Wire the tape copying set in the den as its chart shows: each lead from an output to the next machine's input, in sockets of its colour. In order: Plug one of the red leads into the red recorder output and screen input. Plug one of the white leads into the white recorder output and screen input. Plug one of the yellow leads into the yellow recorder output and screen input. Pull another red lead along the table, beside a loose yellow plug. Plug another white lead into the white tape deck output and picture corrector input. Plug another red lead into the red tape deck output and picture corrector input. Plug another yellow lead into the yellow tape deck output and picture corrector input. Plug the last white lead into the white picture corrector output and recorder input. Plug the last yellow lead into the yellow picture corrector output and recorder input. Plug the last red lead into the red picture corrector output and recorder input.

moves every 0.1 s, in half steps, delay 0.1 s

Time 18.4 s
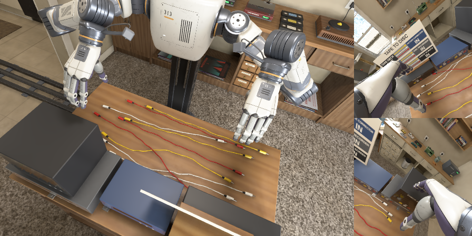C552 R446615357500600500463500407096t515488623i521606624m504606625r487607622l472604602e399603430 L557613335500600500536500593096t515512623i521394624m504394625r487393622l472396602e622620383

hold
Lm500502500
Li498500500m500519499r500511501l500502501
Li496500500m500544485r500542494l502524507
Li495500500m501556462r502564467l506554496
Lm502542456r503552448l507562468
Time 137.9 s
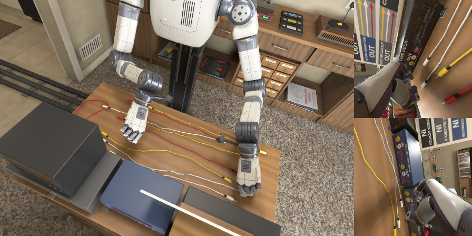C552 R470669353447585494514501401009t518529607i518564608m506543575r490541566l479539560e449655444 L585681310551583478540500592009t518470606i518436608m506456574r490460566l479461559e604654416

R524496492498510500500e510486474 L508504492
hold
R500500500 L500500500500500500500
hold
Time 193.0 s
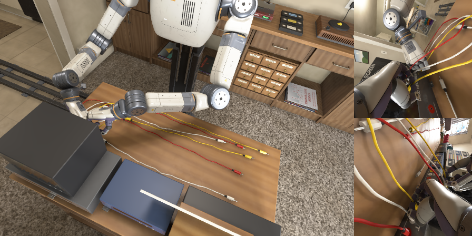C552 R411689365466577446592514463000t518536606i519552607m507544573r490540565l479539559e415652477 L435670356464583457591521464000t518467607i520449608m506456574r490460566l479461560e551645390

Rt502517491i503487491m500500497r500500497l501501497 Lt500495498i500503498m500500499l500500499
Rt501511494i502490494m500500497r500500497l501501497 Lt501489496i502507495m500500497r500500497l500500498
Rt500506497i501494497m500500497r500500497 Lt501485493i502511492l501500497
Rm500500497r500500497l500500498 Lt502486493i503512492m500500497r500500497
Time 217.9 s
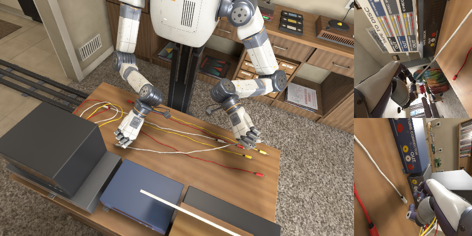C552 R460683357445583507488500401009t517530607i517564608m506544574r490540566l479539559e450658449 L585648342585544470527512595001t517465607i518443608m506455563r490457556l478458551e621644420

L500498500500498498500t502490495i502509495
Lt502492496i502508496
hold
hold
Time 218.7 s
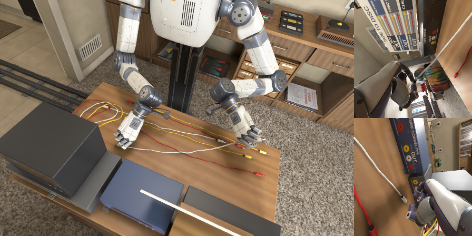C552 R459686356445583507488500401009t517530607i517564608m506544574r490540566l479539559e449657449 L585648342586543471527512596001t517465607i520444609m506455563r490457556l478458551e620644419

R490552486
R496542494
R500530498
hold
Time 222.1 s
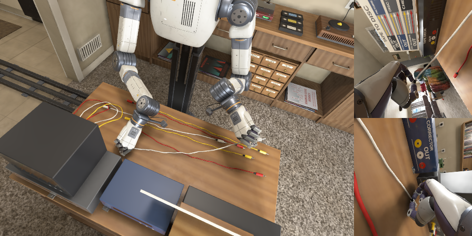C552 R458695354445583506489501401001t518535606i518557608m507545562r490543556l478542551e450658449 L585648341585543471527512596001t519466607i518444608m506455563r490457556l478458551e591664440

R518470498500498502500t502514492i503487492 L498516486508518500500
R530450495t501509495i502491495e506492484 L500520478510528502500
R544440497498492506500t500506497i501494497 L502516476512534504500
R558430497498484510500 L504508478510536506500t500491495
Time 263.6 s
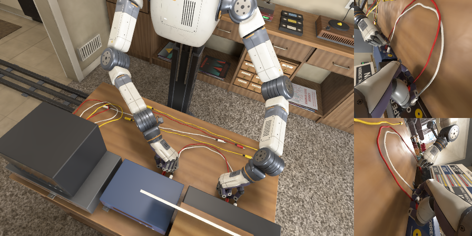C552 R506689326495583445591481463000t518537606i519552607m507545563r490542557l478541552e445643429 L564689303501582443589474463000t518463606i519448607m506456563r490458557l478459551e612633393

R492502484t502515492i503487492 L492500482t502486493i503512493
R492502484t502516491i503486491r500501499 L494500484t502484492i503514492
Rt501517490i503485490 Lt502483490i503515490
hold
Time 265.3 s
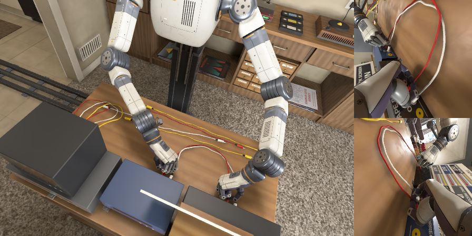C552 R506689325494583445591481463000t518537605i520551607m507545563r490543556l478542551e445642429 L563689302501582442589474463000t518462606i519449607m507455562r490457556l478458551e612632392

hold
Rt502515491i503487491 Lt501487493i502512493l500500499
Rt501510494i502490494 Lt501490495i502508495
Rt500507496i501493496 Lt501494497i501505497
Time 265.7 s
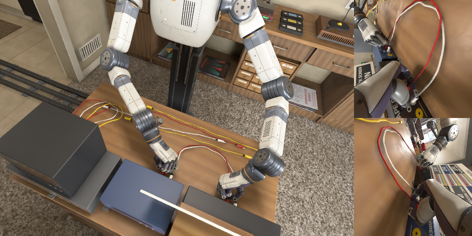C552 R506689325494583445591481463000t518538606i519551607m507545563r490543556l478542551e445642429 L564689302501582442589474463000t518462606i520450607m507455562r490457556l478458551e612632393

Lt500496498i500503498m500500502r500501501l501500501
Li501504498m500501503r500501502l501501502
R502500502t500509496 Lt501495498i501505498
Rt501511494i500490494 Lt501494497i501506497
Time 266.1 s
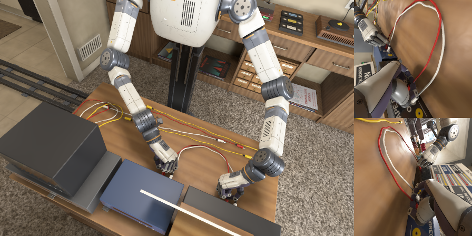C552 R505689325494583445591481463000t518538606i522551607m507545563r490543556l478542551e445642429 L564689302501582443589474463000t518462606i520449608m507456565r490458557l479459552e612632393

Rt501513493i500489493 L500500502t500495498i500505498
Rt501515491i501487491 L502500504i500504498m500500501r500501501l500500501
Rt501511494i502490494 L502500504i501504498m500500502r500501502l500500502
Rt500508496i501493496 L502500504
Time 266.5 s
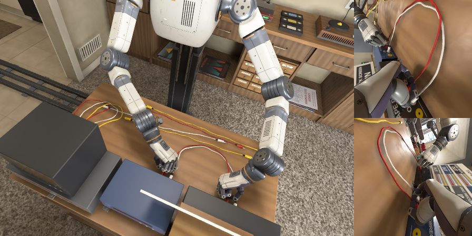C552 R506689325495583445591481463000t518538606i519551607m507545563r490543556l478542551e445643429 L564689302501582442589474464000t517462607i519449608m507456566r490458559l478459553e612632393

Lm500500502r500500502
Ll500500501
Lm500500502
Lr500501501l501501501
Ll501501501
R500500500t500507496i500494496m500500501r500500501l500500501 Lt501496497i501503497m500500501r500501501
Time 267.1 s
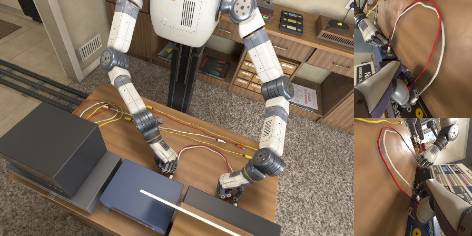C552 R506689325495583445591481463000t518538606i520551608m507545563r490543556l478542551e445643429 L564689302501582442589474464000t517462607i520449608m507456569r490459561l479460555e612632393

Rt500502498i500499498m500499505r500499504 L500500500t501500499i500498499m500500503r500500502l500500502
Rt499497500i499507500m500498508r500498509l501498505 L498500498t500504500i499492499m500500504r500499503l500501502
Rt500495501i499510500m500499506r500499506l501497507 Lt500505501i498491500m500500504r500499503l500501503
Rt500495501i499509500m499500506 Lt500505501i498492500r500500502l500500502
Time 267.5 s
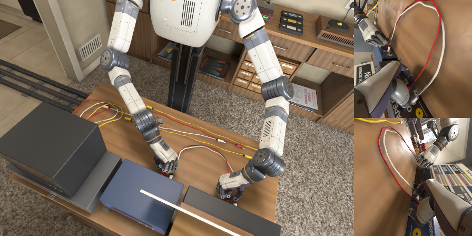C552 R506689325494583445591482463000t518536606i519555607m507543569r490541562l478541554e445642429 L564689302501582443589474464000t517464606i519444608m507456572r490459563l479461557e612632393

Rt500497500i498508500m499500505r500500502l500499504 Lt500503499i499496500l500500502
Rr500499503 Lt500501499r500501501
R500498500t500497499i499505500m500500502r500500502 L502498502t500503499i500497500
R506484514t500497500i500502500r500500501 L508482514t500503500r500501501
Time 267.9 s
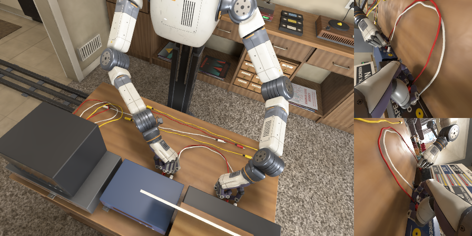C552 R506689325495583445591481463006t518532606i518564607m506543574r490540565l478539559e445642429 L563689302501582443589474464005t517468606i518438608m507456574r490459565l478461559e612632393

R509466530502502500500 L515466530500496500500
R499458548502512502500i500499500 L523456542498484502500
R483456554504524502500 L527458547498472502500
R471468557504532504500 L527466545498464504500
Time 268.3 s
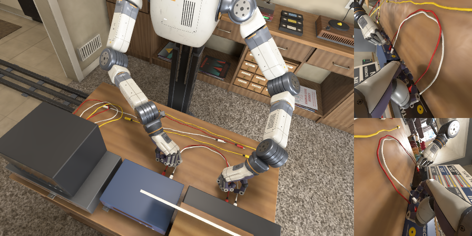C552 R505682333490584447588483456009t517530606i518565607m506543574r490541566l478539559e442647435 L568682309506581442592474472009t517470606i518436608m507456574r490460566l479461560e622629399

R463474551506536504500 L525474540498460504500
R461482547506538504500 L523482536496460504500
R461484545506538504500 L523486534496460504500
R463488547506536506500 L523488534496460504500
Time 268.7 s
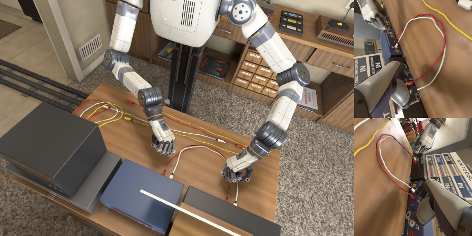C552 R497678343477585454575486436009t517530606i518565607m506543574r490541566l478539559e443654445 L573678316519580444597476498009t517470606i518436608m507456574r490460566l479461560e631624408

R463490547506536506500 L523488534498458504500
R463492547506536504500 L523490534498458504500
R463494545506536504500 L523494534498458504500
R465498545506536506500 L525498534496460504500
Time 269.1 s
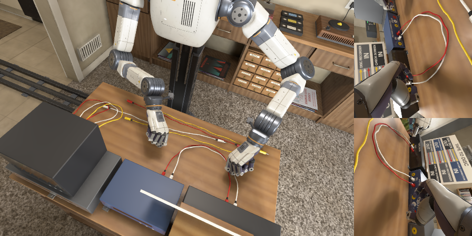C552 R490676352465586464558490419009t517530606i518565607m506543574r490541566l478539559e446659453 L578676323531580449594479525009t517471606i518436608m507456574r490460566l479461560e636623415

R465500545506536506500 L525500534496460504500
R465504547506536506500 L525504534496460504500
R465506545506536504500 L523506534498458504500
R465510545506536504500 L523508534498458504500
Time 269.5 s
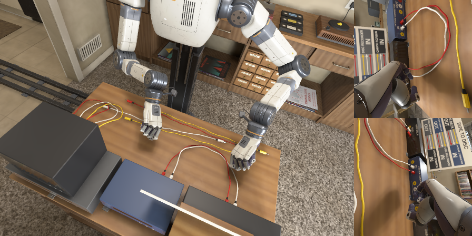C552 R482676362455586477537494407009t517530606i518565607m506543574r490541566l478539559e450662459 L583676330542580457585483550009t517471606i518436608m507456574r490460566l479461560e636628424

R465512545506536504500 L523508534498458502500
R465514547506536506500 L525512534498458502500
R463516547506536506500 L525514534496458502500
R463518547506536504500 L525516534496460504500
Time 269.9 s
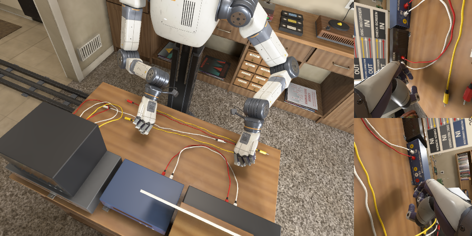C552 R476678370450586489517498401009t517530606i518565607m506543574r490541566l478539559e452663463 L587678336549581468570485570009t517471606i518436608m507456574r490460566l479461560e633634430

R463520547506536504500 L523518536496460504500
R463518547506536504500 L523516536498460502500
R463516545506536506500 L523514534498458502500
R465512543506534504500 L523510532498460502500
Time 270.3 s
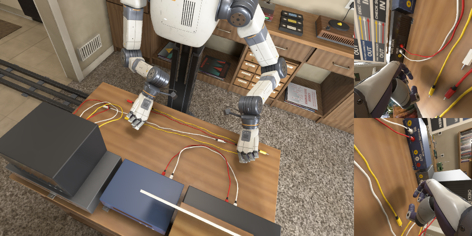C552 R468681380447585505493502400009t517530606i518565607m506543574r490541566l478539559e455665469 L592681343554582480549489586009t517471606i518436608m507456574r490460566l479461560e628642439

R467506541506532504500 L521506530498462504500
R473502533506524504500 L516502524498470502500
R480500524504518502500 L512500518498480500500
R490500512502510502500 L506500510500490500500
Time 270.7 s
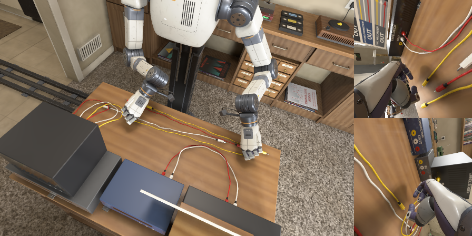C552 R462683388448583519473505404009t517530606i518565607m506543574r490541566l478539559e458666472 L596682350556583492527491596009t517471606i518436608m507456574r490460566l479461560e621648445

L504500504500496500500
hold
hold
hold
R496520504504502498500 L496522498502504500500
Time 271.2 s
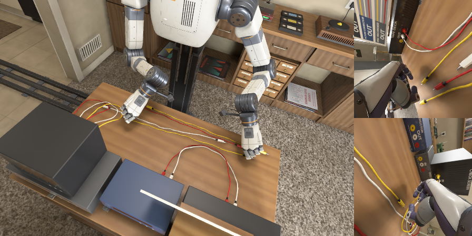C552 R462683389448583520471505404009t517530606i518565607m506543574r490541566l478539559e458666472 L596682350556583493525491596009t517471606i518436608m507456574r490460566l479461560e621648445

R494540508506504498500i500499500 L494542496502508500500
R492554510508504498500 L494556496502510498500
R496550508 L496554498502508498500
R498540504502502498500 L500542500
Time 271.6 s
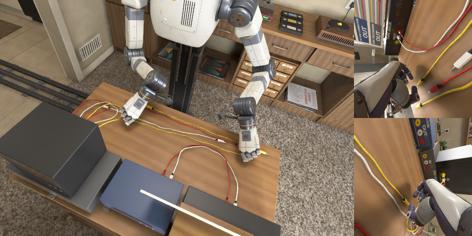C552 R461690390449582524469509405009t517529606i518565608m506543574r490541566l478539559e458666474 L596689349556582491530490595009t517471606i518436608m507456574r490460566l479461560e620649446

R500528502 L500530500
R500514500
L500506500
hold
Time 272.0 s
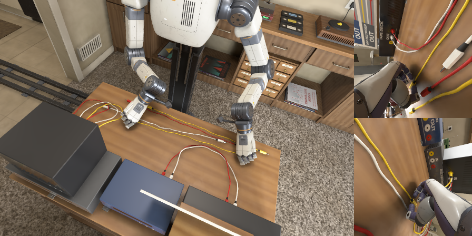C552 R460694390450583525469509406009t517529606i518564607m506543574r490541566l478539559e458666475 L596694349556582491531489595009t517471606i518436607m507456574r490460566l479461560e619650446

hold
Rt500505500i500496501 Lt500495500i500505500
hold
Ri501495500
R500504502t500502500i501495500 Li500505500
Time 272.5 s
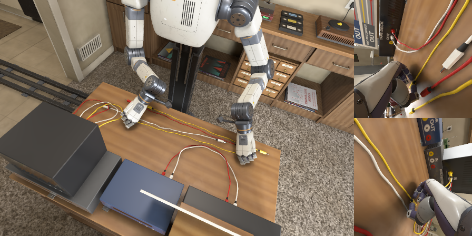C552 R460694390450583525469509405004t517533607i518562608m506543574r490541566l478539559e458666475 L595694349556582491531490595004t517467606i518439608m507456574r490460566l479461560e619650447

Ri501495500 Lt500499500
Rt500497500i500495500 Lt500503500i500505500
Rt500498500i500499500 Lt500500499i500502499
Rt501504497i501496497m500500499r500500499l501500499 Lt501493496i501506496m500500498r500499498l500499498
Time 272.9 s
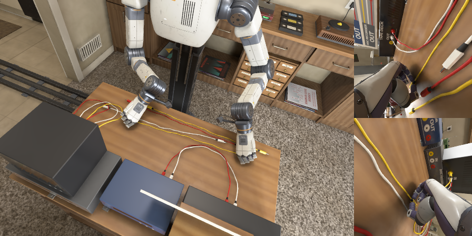C552 R460694390450583525469509405003t517532607i518557608m506543574r490541566l478539559e458666475 L595694349556582491531490595002t517467606i519443608m507456574r490460566l479461560e619650446

Rt501511494i502491494m500500497r500500497l501500497 Lt502486493i502510493m500500497r500500497l501500497
Rt502516492i503486492 Lt502485492i502512492m500500497l501499497
Rm500500497r500500497 Lt502484492i503514493m500500497r500500497l501499497
Rm500500497r500500497l501501497 Lm500500497r500500497
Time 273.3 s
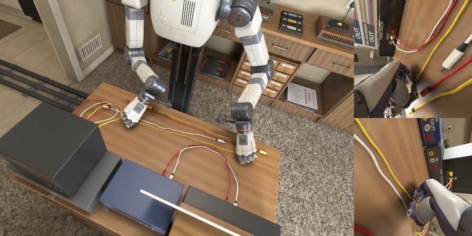C552 R460694390450583525469509405001t518534606i519557607m506543572r490541563l479539557e458666476 L596694349556582491531490595001t518465606i521443607m507456571r491460563l479461557e619650447

Rm500500497 Lm500500497l500500498
Rm500500497r500500497 Li503514491m500500497r499500497l500500498
Rm500500497r500501497l500500498
R500500500 L500500500m500500497r500499497l500499498
R510482498500494504500m500500497r500501497l500500498 L494482502498502500500
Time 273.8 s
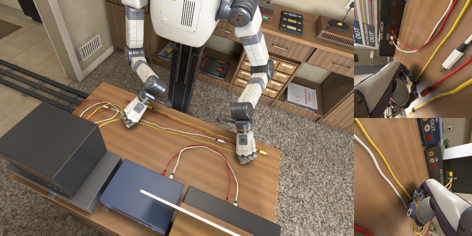C552 R461694390450583525469509405001t518534606i519557607m506543567r490541559l479540553e458666475 L595694349556582491531489595001t517466606i518444608m507456567r490460559l479460554e619650446

R522458492500488506500 L490458504494506498500t503484491m500500497r500499498l500499498
R534432485498480508500t501511494i502490494m500500497l500501499 L484430504492514494500t502488493i502510494
R538418481496474510500t500507496i501494497m500501498r499501499l500501499 L484418500490520492500t501493496i501506497m500499498r499499498
R538414477496466512500e491492462 L484414492490526490500l500499499
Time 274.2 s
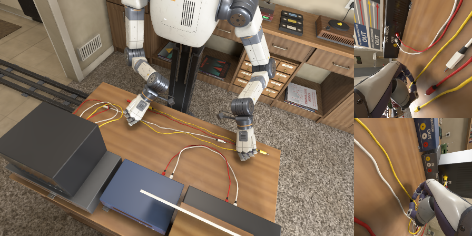C552 R465686389445581519477508403001t518534607i519557608m506543564r490542557l479540552e459666472 L593685350557580484536492593001t517466607i518444608m507456564r490459557l478459551e623647447

R535416473498462512500m500502499r499501499l500501499e485490456 L486418484490530490500t502492495i502507496r500499499
R531422469500462512500r500501499 L486422478490534490500t501493496i501506496r500498499
R533424467500460512500 L486424474490538492500
R539434463500460510500 L485434472492540496500r500499500
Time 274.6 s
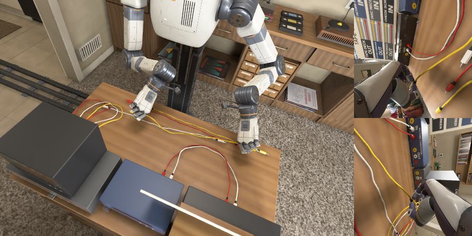C552 R470671384436577506498505400002t518534606i518557608m506545563r490543556l478541551e457665466 L591671347558576470551495586001t518465606i519443608m507455563r490458556l478458551e629641444

R543442459500462506500 L483444468494542500500
R549454453502462502500e499480442 L483454464496542502500t501491496i501507496
R551462449504464500500e487472432 L483462460498542504500t502490495i502509495
R551468447506466500500e481466428 L483470460498542504500t502488494i502510494
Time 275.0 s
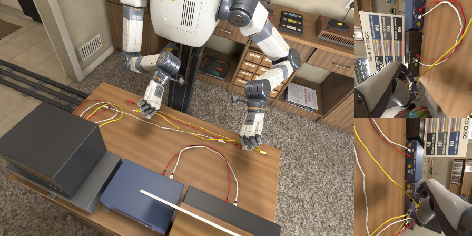C552 R479659375433574488524506403002t518534606i518557608m506545562r490543555l478542550e457662456 L587659340548573451573498568001t518465606i519444608m507455563r490457556l478458551e638629439

R551470447504468498500t501508495i502492495e475458426 L481470460498542506500t501488494i502511494
R551474449504468498500t501510495i502491495e469452427 L481476460500542506500t501490494i502510495
R549476451504468498500t501512494i502489493e467448427 L483478460502540506500t499500503i500500503m499501512r500503510l501503509
R531486465504478498500t501513493i502488492e477464452 L489488472502526504500t499498502
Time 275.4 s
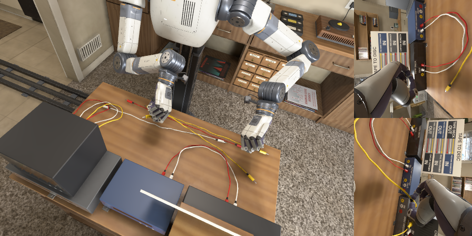C552 R489653365437574476544509411002t518535606i519557608m506545563r490543555l478542550e452654441 L583654332530574440589501545000t519460604i520449605m507455563r490457556l478458551e645614431

Rt502515492i503486491 L496494488500512504500
Lt500496498i500504498m500500502l500500502
Rt501510494i502491494 Lt501492494i501509494m500500497r500499498l500500498
Rt500506496i501494496 Lt501497497i501505497r500500497l501500497
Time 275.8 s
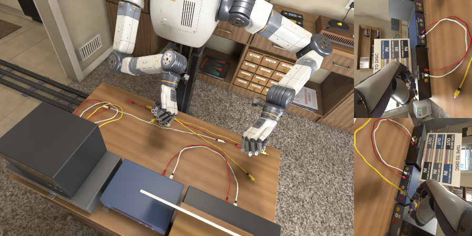C552 R493652360440575472553511416001t518534607i519557608m506545563r490543555l478542550e450649435 L581652329521575437594503535000t517459606i519448608m506457574r490460565l479461559e647606427

Lt500499499i500503499m500500497r500500497
Li499501499m500500497r500500497l501500498
R500500500 L500500500m500500497l500500498 B500500506
Li500501499r500499498l500499498 B500500519
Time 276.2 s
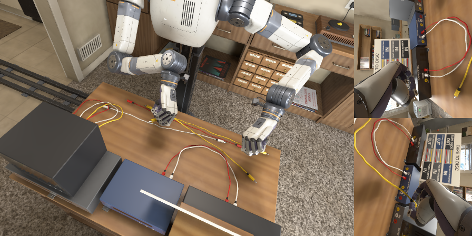C552 R493652360440575472553511416002t518534606i519557607m506545563r490543555l478542550e450649435 L581652329521575437594503535000t517460606i520449608m506456570r490460562l479461556e647606427

B500500529
B500500528
hold
Lt500499499
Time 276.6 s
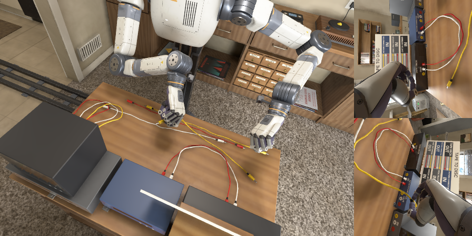C552 R502652359442575468559511420002t518534606i519557607m506545563r490543555l478542550e453649430 L592652333525575439591503541000t517460606i519449607m506456568r490459560l479460555e651606437

hold
hold
hold
hold
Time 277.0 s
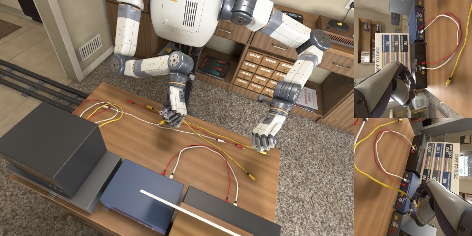C552 R501652358442575468559510420002t518534606i519557607m506545563r490543555l478542550e453649430 L592652333526575439591503541000t517460606i519449607m506456568r490459560l479460555e651606436

hold
hold
hold
R500506500 L500506500
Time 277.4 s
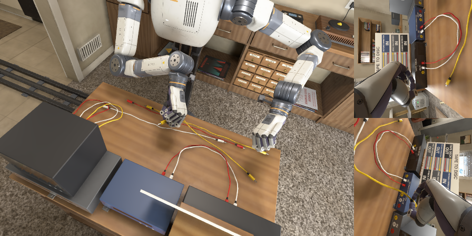C552 R502652358442575468559510420002t518534606i519557607m506545563r490543555l478542550e453649430 L592652333526575439591503541000t517460606i519449607m506456568r490459560l479460555e651606436

R500518500e500518500 L500518500e500518500
R500538500e500536500 L500536500e500536500
R500552500e500550502 L500552500e500550500
R500556500e498550504 L500556498e500550500
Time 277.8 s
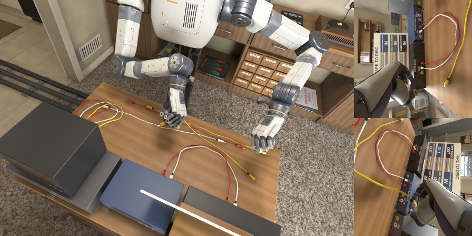C552 R502657359442575468559510420002t518534606i519557607m506545563r490543555l478542550e453655431 L592657333525575439591503541000t517460606i519449607m506456568r490459560l479460555e651611436

R500552500e498548504 L500554500e500548500
R500548500e500546500 L500548500t500498499e500546500
R500540500e502544498 L500540500e500544500
R500528500e502538494 L500528500i500502499e502540500
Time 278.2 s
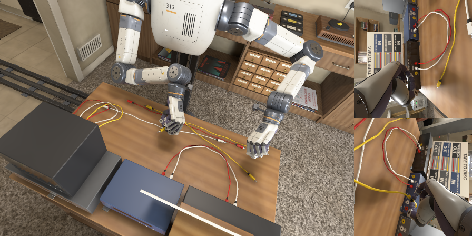C552 R502667359442575468559511420002t518534606i519557607m506545563r490543555l478542550e453664431 L592667333526575439591503541000t517460606i519449607m506456568r490459560l479460555e651620436

L500514500t501498499
hold
hold
R500502500
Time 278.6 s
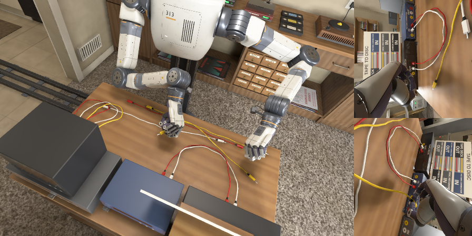C552 R502669358442575468559510420002t518534606i519557607m506545563r490543555l478542550e453667430 L592669333526575439591503541000t517460606i519449607m506456568r490459560l479460555e651623436

hold
hold
hold
hold
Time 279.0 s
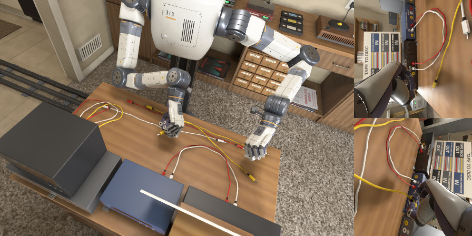C552 R502669358442575468559510420002t518534606i519557607m506545563r490543555l478542550e453667430 L592670333526575439591503541000t517460606i519449607m506456568r490459560l479460555e651623436

R512502488502492500500 L502508496502496500500
R524504474502484498500e496482476 L502516490504490502500t500501500i500498500m500500502r500500501l500500501
R535506459504478498500e489468462 L504526484508486502500t500507501i499491500r500500502l500500502
R539506453504474498500t500507496i501493496e485456454 L504530480508484504500t500510501i499487500m500500502
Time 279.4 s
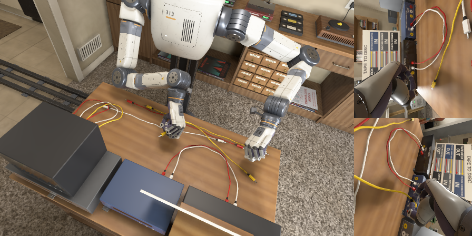C552 R505670355445576465564511424002t518534606i519557607m506545563r490543555l478542550e452664427 L592671332527576441589503545000t517461606i519448607m506457569r490459561l479460555e650624434

R543506449506470498500t501509495i502492495e483446448 L506530480510482504500t500510502i498489501m500500502r500500502
R543508447506470500500t501510495i502490495e481438444 L504530482508482504500t500505500m500500502r500500502l500500502
R539510445508470500500t501512494i502489494e483430444 L504530482508482504500m500500502
R537510447508472500500t501513493i502488492e487428448 L504532482508482504500m500500502r500500502
